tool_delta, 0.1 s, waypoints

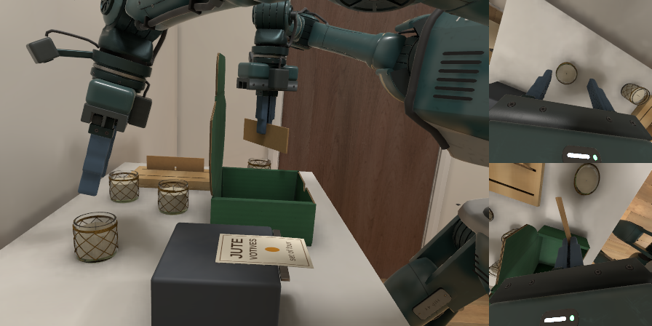R 44 101 705, -1 100 0, 86 1 52, 2. L -185 135 442, -26 96 -6, -24 0 97, 68. Base. Camera 243, 1 24 97, 100 -5 0

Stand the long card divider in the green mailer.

R446463512500500533501 L500500500500499500500 B500500500
